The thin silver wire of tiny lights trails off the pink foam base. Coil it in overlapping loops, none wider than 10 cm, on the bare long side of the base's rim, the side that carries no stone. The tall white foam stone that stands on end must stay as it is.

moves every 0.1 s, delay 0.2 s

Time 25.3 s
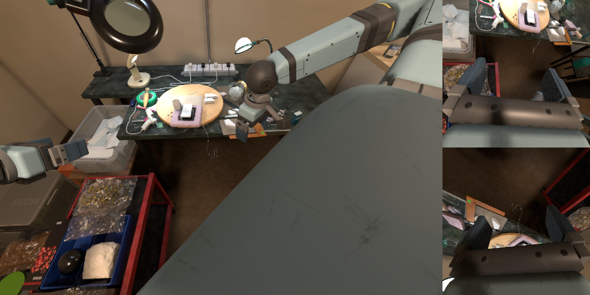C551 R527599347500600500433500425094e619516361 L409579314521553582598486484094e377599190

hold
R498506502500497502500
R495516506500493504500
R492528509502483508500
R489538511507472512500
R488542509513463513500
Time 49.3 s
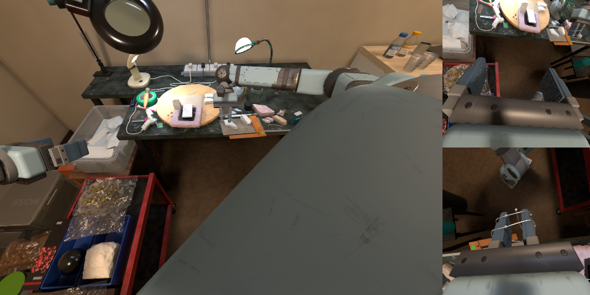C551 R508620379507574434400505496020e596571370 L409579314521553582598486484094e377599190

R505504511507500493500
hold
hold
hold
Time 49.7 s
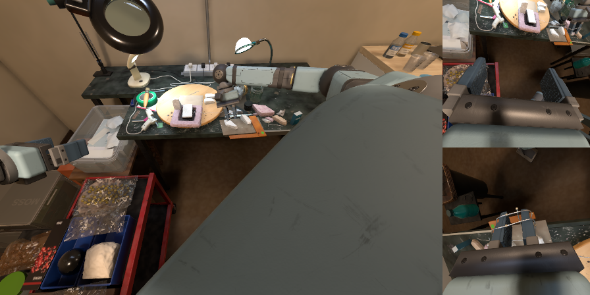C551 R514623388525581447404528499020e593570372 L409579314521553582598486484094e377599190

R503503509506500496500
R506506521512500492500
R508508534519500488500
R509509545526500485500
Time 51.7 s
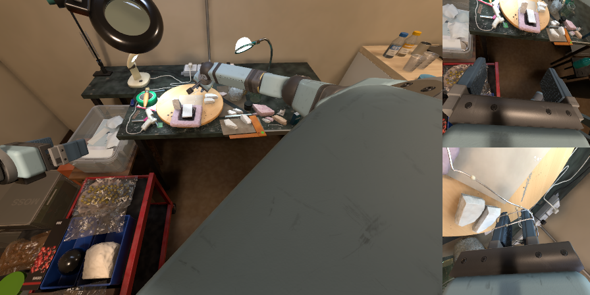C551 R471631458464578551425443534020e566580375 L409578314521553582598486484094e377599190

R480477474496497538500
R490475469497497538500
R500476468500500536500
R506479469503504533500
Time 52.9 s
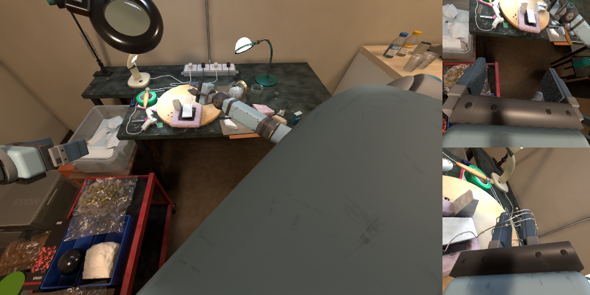C551 R466614433422499562528410534020e578617341 L409579314521553582598486484094e377599190

R506503496490516513500e433528441
R504505499485518514500e420518443
R502505500484518514500e415506449
R501505501485516513500e421495458
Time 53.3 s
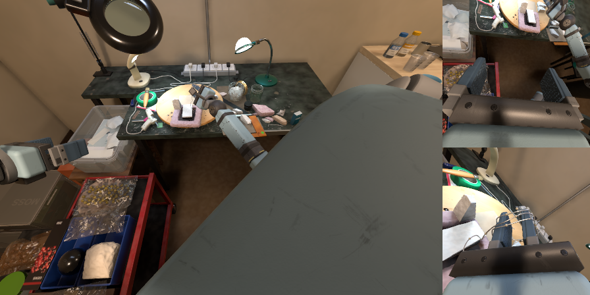C551 R469615431438497578551423537020e555633315 L409578314521553582598487484094e377599190

R501506501488513511500
R501504501493508506500
hold
hold
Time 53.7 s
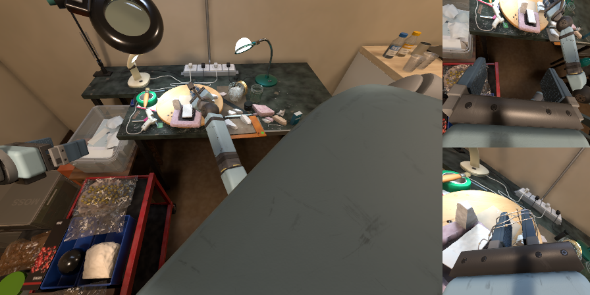C551 R470617431456504590571441538020e523633297 L409579314521553582598486484094e377599190

hold
R499499500
hold
R499499500500500501500
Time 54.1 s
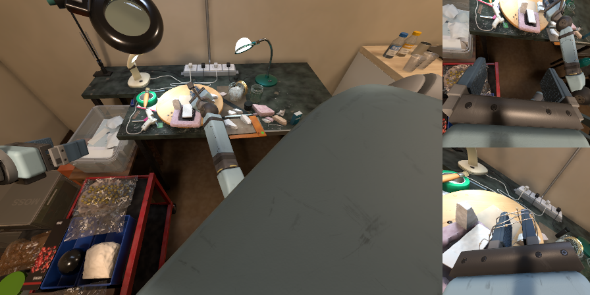C551 R470618431457505590572442538020e519632295 L409579314521553582598486484094e377599190

hold
hold
hold
R498499499501495498500
R495498499502490497500
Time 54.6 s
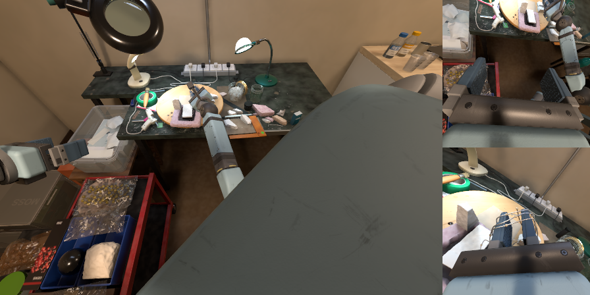C551 R470617431457505590572442538020e519632295 L409579314521553582598486484094e377599190

R493498500502485497500
R490499499501481497500
R491501499500480499500
R494501500499482501500
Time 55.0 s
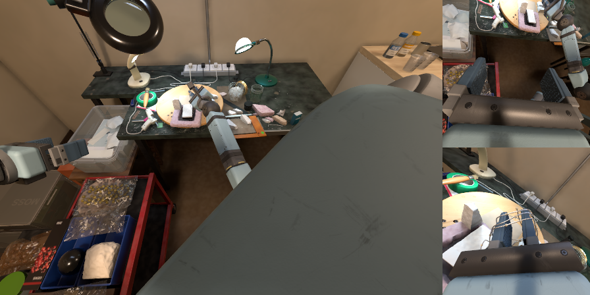C551 R468616431445504584565439545020e533635303 L409579314521553582598486484094e377599190

R496501501497483501500
R496501502497484500500
R497501503498487499500
R498502503499490498500
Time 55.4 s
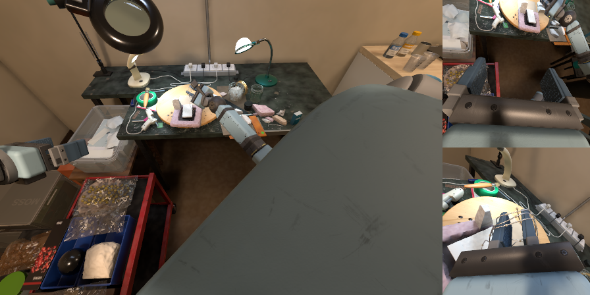C551 R464616431425506566550440562020e562630324 L409579314521553582598486484094e377599190

R499501501498492499500
R501501502496494501500
R501502503493495505500e505491510
R500502504489494508500
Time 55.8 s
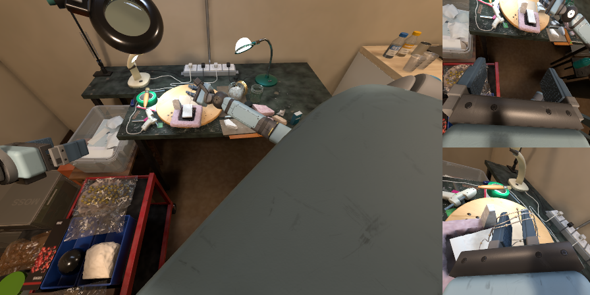C551 R463617432416508553539441571020e579615343 L409579314521553582598486484094e377599190

R500502501487495511500
R503502500487499513500
R507501499491507511500
R509500499495515508500e514499496
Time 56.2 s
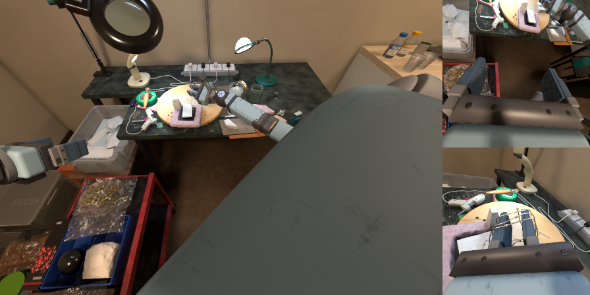C551 R463618433411506545538457582020e576616342 L409579314521553582598486484094e377599190

R509499498497518507500
R510500498498517507500
R512502498496517507500
R512503499494517508500e510494504
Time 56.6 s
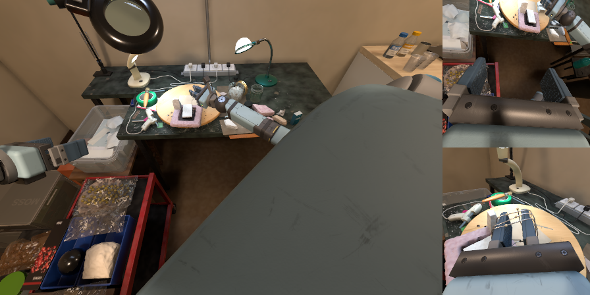C551 R466618433418499557555470578020e580617340 L409579314521553582598486484094e377599190

R511505502491518507500e501499501
R509508503488519505500
R510507505487521503500
R510509503485523503500
